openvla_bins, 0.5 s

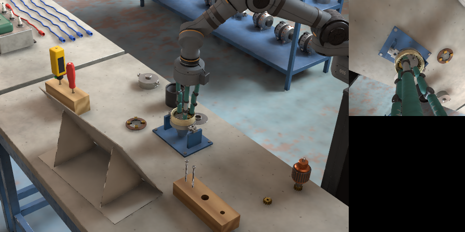R 39 -16 1836, -5 80 60, -90 22 -37, 35. Base. Camera 1953, 2 -82 -57

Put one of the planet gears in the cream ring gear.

128 121 123 128 128 128 70 128 128 128
